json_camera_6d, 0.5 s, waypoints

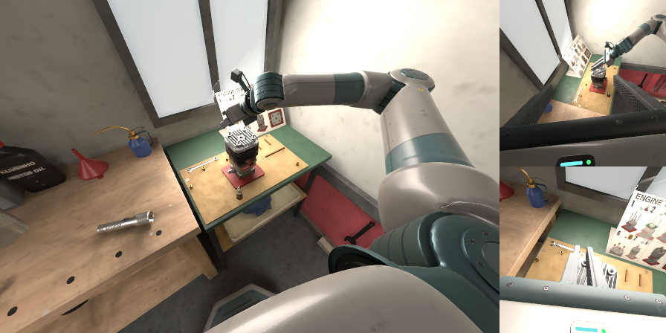R -89 -163 630, -53 8 85, 70 -52 49, 14. L -363 -172 152, 45 -17 88, 85 40 -36, 128. Base. Head -24 47. Camera 644, 0 -68 -73
{"right": {"position": [-0.089, -0.163, 0.630], "rotation": [-0.479, -0.852, -0.213, 0.704, -0.517, 0.487], "gripper": 0.014}, "left": {"position": [-0.363, -0.172, 0.152], "rotation": [0.286, -0.903, -0.321, 0.846, 0.396, -0.358], "gripper": 0.128}, "base": [0.000, 0.000, 0.000], "head": [-0.427, 0.817]}

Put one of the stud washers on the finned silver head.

{"right": {"position": [-0.086, -0.164, 0.650], "rotation": [-0.467, -0.858, -0.214, 0.720, -0.509, 0.471], "gripper": 0.012}, "left": {"position": [-0.363, -0.173, 0.152], "rotation": [0.287, -0.902, -0.322, 0.846, 0.397, -0.357], "gripper": 0.128}, "base": [0.000, 0.000, 0.000], "head": [-0.427, 0.816]}
